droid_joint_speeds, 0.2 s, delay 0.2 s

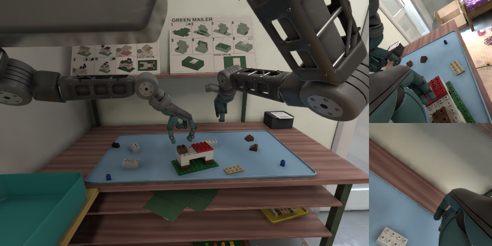R joints -1 45 -13 106 27 -58 27, 510 -364 130, 0 -1 -100, 100 -5 0, 31, tips 16 15 108, 16 79 108, 7 44 75, -10 40 66. L joints 46 8 -87 93 37 -53 15, 350 -190 123, 0 0 -100, -31 95 0, 44, tips 15 -17 124, 24 -76 125, 6 -76 125, -10 -40 65. Torso joints 479. Base. Camera -257 -168 399, 94 -5 -34, -7 -100 -3

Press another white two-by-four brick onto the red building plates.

[0.00, 0.00, 0.00, 0.00, 0.00, 0.00, 0.00, 0.67, 0.000, 0.000, 0.000, 0.000, 0.000, 0.000, 0.000, 0.000, 0.000, 0.000, 0.000, 0.000, 0.01, 0.01, 0.01, 0.03, -0.01, -0.01, 0.01, 0.55, 0.000, 0.000, 0.000, 0.000, 0.000, 0.000, 0.000, 0.000, 0.000, 0.000, 0.000, 0.000, 0.000, 0.000, 0.000, 0.00]
